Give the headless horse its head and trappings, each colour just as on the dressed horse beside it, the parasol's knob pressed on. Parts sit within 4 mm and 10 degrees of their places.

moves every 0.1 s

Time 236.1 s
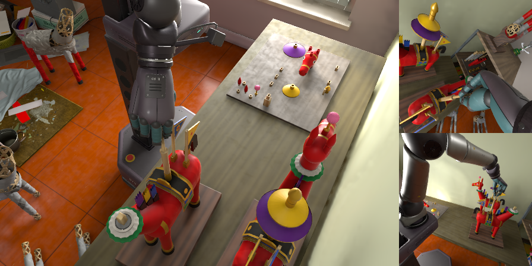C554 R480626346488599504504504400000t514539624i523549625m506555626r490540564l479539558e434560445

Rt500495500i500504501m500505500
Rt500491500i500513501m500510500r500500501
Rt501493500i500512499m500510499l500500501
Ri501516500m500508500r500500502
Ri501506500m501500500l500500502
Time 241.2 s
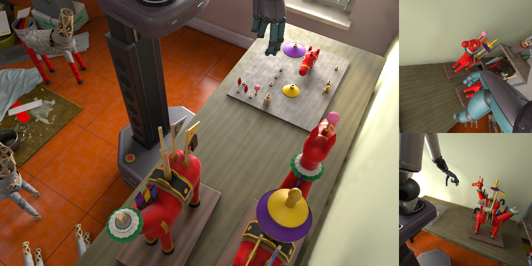C554 R542631423494600502511503401074t515502625i524591626m506591625r490540566l479539559e468526453

R542535555500492498500e555523459
R542535555500491498500e561526466
R541535555500491499500e566528474
R541536554500490499500e568531482
R540536554500489498500e568533490
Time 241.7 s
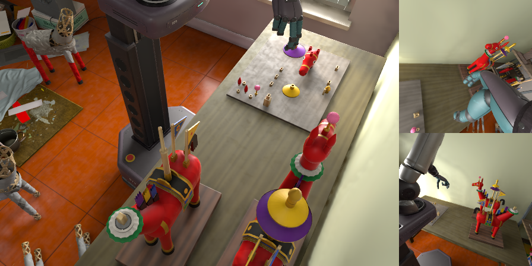C554 R561647447496600501524502403074t515502625i524591626m506591625r490540566l479539559e492537440

R540537554500488498500e567535497
R539536553500488498500e565536503
R539537553501487498500e562538509
R539538552501486498500e559539513
R539539552501485498500e555540518
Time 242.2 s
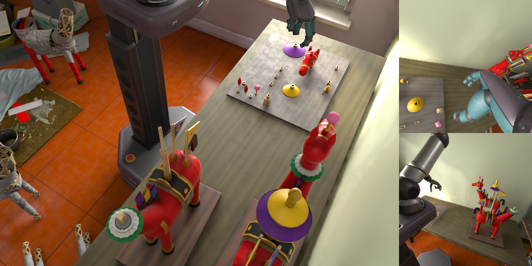C554 R576660465497600501538502408074t515502625i524591626m506591625r490540566l479539559e517551440

R539539552500485498500e552541521
R538539551500484498500e548541524
R538540550500484498500e544542526
R537541550501483498500e540542528
R537542549501483498500e536543529
